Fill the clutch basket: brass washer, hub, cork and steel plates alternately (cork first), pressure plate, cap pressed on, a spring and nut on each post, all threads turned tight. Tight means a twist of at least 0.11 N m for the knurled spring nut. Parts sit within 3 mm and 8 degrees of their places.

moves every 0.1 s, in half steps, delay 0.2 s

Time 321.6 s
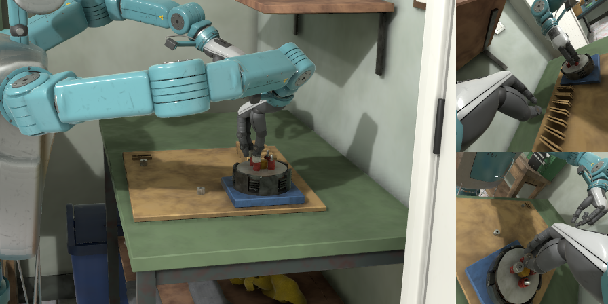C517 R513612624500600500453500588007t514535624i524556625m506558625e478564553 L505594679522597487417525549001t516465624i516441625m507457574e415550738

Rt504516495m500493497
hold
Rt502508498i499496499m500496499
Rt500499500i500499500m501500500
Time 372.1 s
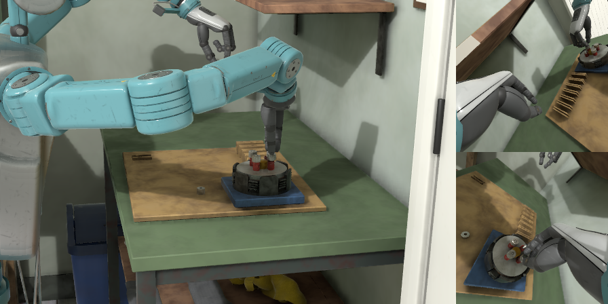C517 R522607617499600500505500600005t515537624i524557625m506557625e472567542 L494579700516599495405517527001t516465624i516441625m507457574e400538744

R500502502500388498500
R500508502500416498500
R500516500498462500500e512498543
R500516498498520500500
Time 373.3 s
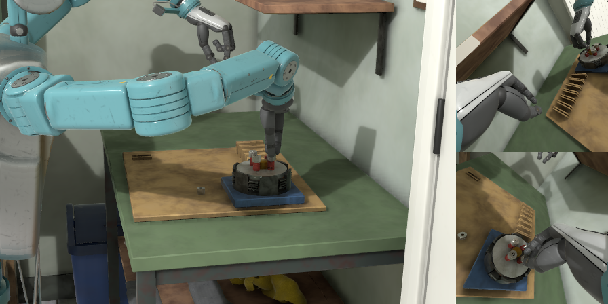C517 R522608617500600500529500596005t514537624i524557625m507558625e472567542 L494579700516599495405517527001t516465624i516441625m507457574e400538744

R496508500500596500500
R496508500500598500500m500498500e507476517
R498510502500602500500e521466538
R498510502500608500500t502499500e533466561
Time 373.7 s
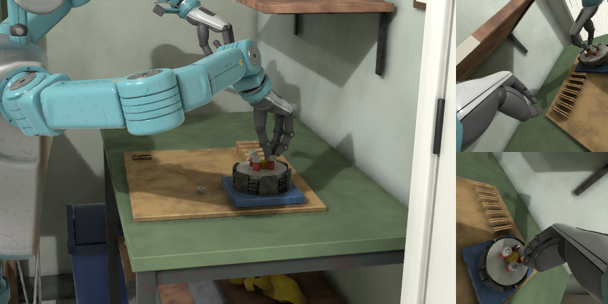C517 R522608617499600499584501554006t514537625i524557626m507558626e469566538 L494579700516599495405517527001t516465624i516441625m507457574e400538744

R498510502500612498500e539466577
R498510502500614498500t502499500e538462595
R498508502500614500500m499498499e532464600
R498508502500612500500e528478600
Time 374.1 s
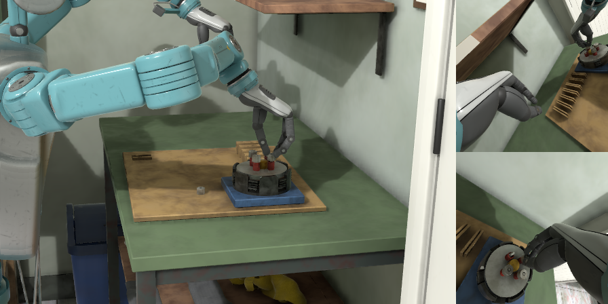C517 R522608618500600500597500478006t515537624i524557626m507557626e475558550 L494579700516599495405517527001t516465624i516441625m507457574e400538744

R500508502498612500500e520480601
R500508502498612500500i500499499m500498499e512480599
R500508502498584498500e508492574
R500508502498540498500e503500532
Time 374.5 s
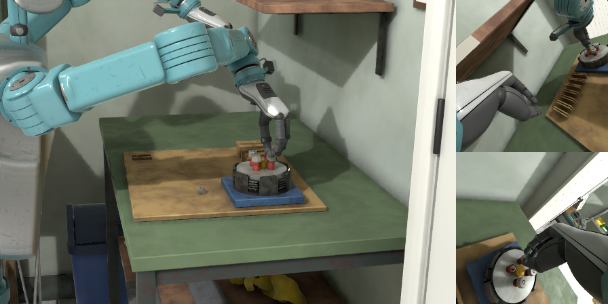C517 R522608618499600501549501413006t515536624i524557626m506557625e481552571 L494579700517599495405517527001t516465624i516441625m507457574e400537743

Ri500498500
hold
Rm501498500
R500500502t501501500
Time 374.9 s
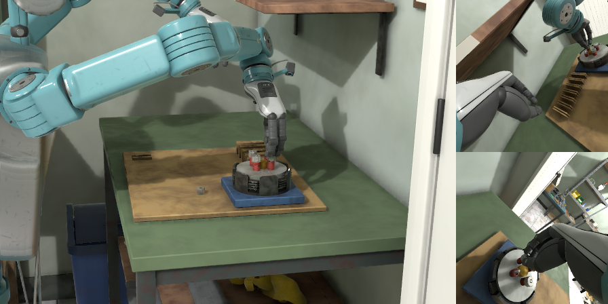C517 R522608618500600500523500403006t516536624i524558625m506557625e482550580 L494579700516599495405517527001t516465624i516441625m507457574e400538744

R502492502i499498499e494488501
R502490500502472498500t500501500e489476483
R500492500502428498500i499499500e482474447
R498496498502398500500t499500500i500501501e483494419
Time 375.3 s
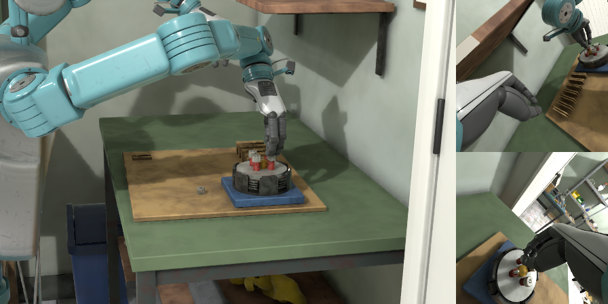C517 R522608618500600500526500403005t516537624i524556625m507557626e481550581 L495579700516599495405517527001t516465624i516441625m507457574e400538744

R500502498500388500500m500501500
R502500500500388500500
R498498498500390500500e469528396
R498500498500388500500
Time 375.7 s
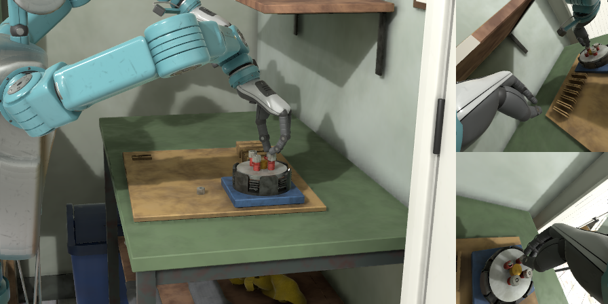C517 R522607618500600500585500447004t516537624i524557626m507556625e478548565 L495579700516599495405517527001t516465624i516441625m507457574e400538744

R500502498500388502500
R502502498502394502500e468546428
R502500498502402500500
R502498498502406500500
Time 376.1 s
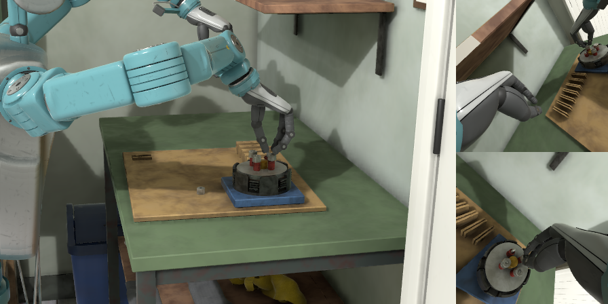C517 R522607618500600499599501517005t516537624i524557626m507556625e471556545 L494579700516599495405517527001t516465624i516441625m507457574e400537744

R502500498500408500500
R502502498500410500500
R502500500500408500500e524526520 Le502500500
R502500500500402500500
